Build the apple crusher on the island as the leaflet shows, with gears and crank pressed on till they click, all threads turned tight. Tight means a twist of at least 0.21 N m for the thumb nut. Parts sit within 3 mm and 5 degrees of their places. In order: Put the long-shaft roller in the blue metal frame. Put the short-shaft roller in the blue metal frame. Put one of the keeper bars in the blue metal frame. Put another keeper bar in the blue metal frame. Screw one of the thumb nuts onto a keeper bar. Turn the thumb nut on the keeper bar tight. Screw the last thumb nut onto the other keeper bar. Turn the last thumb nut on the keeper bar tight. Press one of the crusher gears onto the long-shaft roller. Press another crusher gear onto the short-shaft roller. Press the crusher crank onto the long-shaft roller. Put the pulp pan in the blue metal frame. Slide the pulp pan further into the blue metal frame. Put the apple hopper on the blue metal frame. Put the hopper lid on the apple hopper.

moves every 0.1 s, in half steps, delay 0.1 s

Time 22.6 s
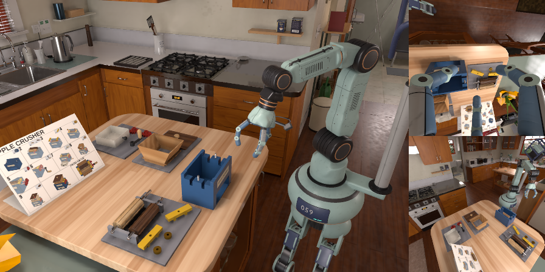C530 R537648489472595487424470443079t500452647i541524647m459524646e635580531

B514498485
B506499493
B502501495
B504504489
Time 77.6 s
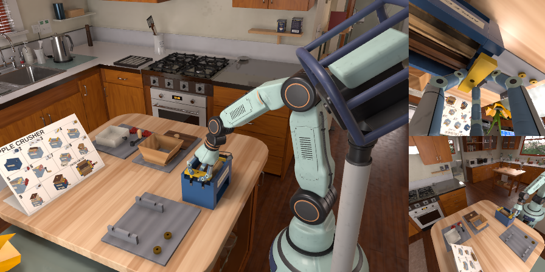C530 R494693511465593511460496409034t500471651i520512647m479510647e569582459

R500510500
R500510500
R500510500
R500512500
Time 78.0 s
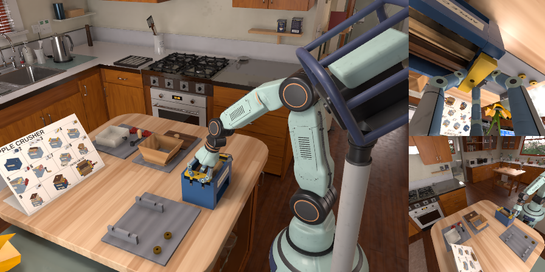C530 R494695511465593511460496409034t500471651i520512647m479510647e568583460

R500510500
R500510500
R500510500
R500510500
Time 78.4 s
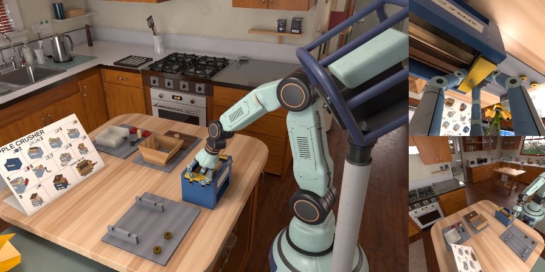C530 R494698511465593511460496409034t500471651i520512647m479510647e567583461

R500508500
hold
hold
hold
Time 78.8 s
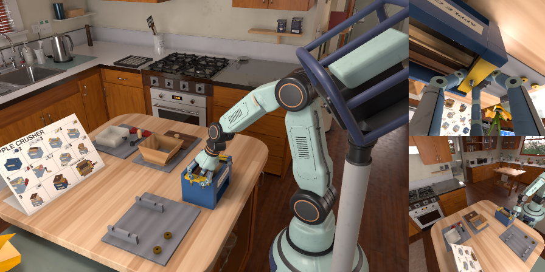C530 R494699511465593511460496409034t500471651i520511647m479510647e566583462

Rt500501500i503502500m497502500
Rt500501500
Rt500501500i503501499m497501499
Ri503500499m497501499
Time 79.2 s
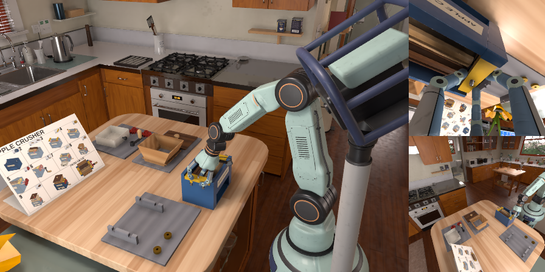C530 R494699511465593511460496409038t500471651i522513647m477512647e566583462

Rt500501500i504501500m497502500
Rt500501500i505502501m496503501
Rt500501500i505503501m495503501
Ri504503501
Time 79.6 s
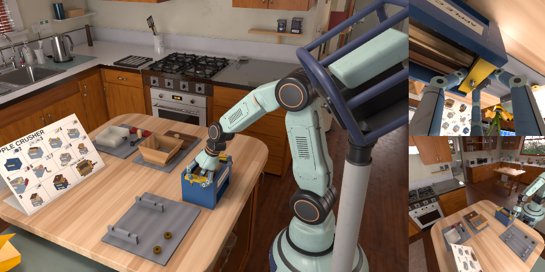C530 R494699511465593511460496409044t500471651i527515647m473514647e566583462

Ri503502500m497502500
Rm498501500
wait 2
R501498502t500499495i497498500m504499500
R501494502t500489494i504503500m496504500
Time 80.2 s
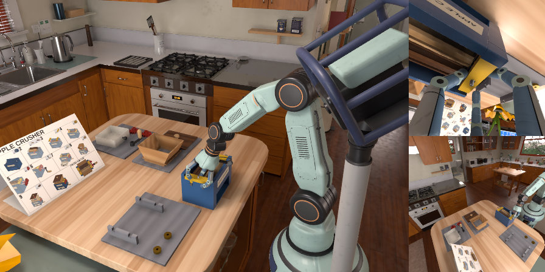C530 R494699511465593511460496409048t500471650i529517647m470516647e566583462

R501490502t500488494
R500490500t500491499
R500492500t500498501
R500490500
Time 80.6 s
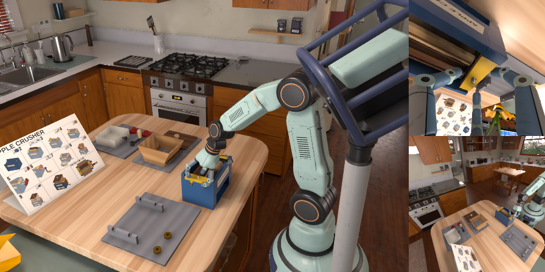C530 R494697511465593511460496409062t500460646i533519647m466519647e567583461

R498488501
R500484500
R499472498500498500500
R494460492500494500500
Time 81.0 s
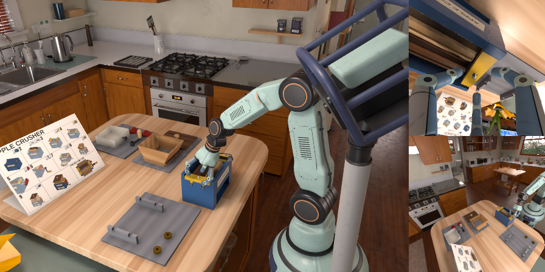C530 R494693511465593511460496408062t500461647i533520647m466520647e570582459

R477460470501482494500
R457472445504466488500
R441498419507452485500
R431520402510442486500
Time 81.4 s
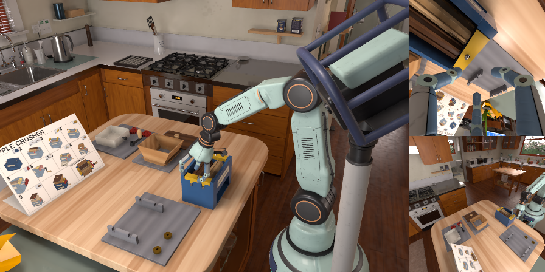C530 R488687503469595507477500403062t500461647i533520647m466520647e570582458

R430532393512438489500
R431540392510438490500
R437546393508440490500
R440552390505440487500
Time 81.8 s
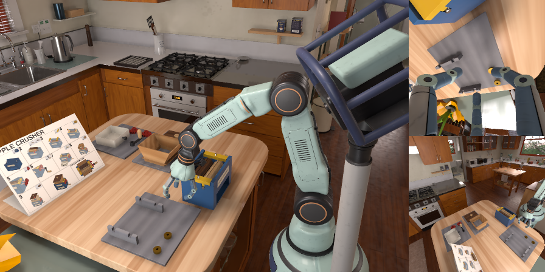C530 R473695480476597503522508403062t500461647i533520647m466520647e560585458

R443554391503442480500
R447558393502444474500
R454558403503450476500
R464554418505458482500
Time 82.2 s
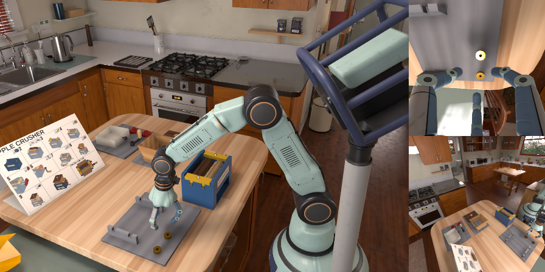C530 R460708455495600499565503424062t500461647i533520647m466520647e536596453

R478544444503472490500
R489534466501484494500
R495518486
hold
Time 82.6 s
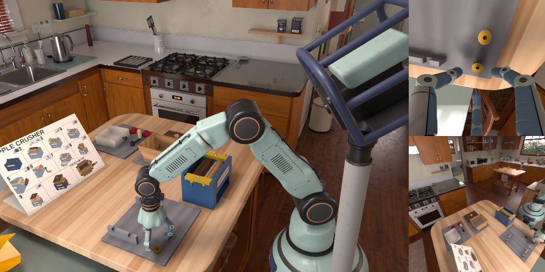C530 R457715446501600500575500434062t500461647i533520647m466520647e529601450

hold
hold
hold
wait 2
R502518503t500505500i495497500m505497500
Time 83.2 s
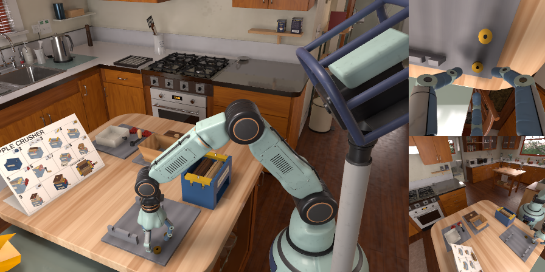C530 R457716446500600500575500434062t500461647i533520647m466520647e528602449

R505536507
R503544508t500505500i495497500m505497500
R501542504t500501500i498498499m502499499
R501532502t500505499i493496498m506496498
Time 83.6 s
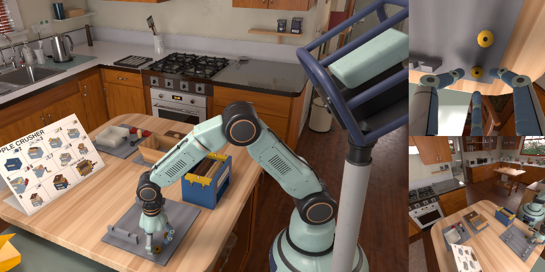C530 R458723448500600500575500433051t500466647i529517647m471517647e525605450

R501522502t500501500i499499500m501500500
R500516500t500504499i495497499m504498499
R500514500t500500501i502501501m500500501
R500510500
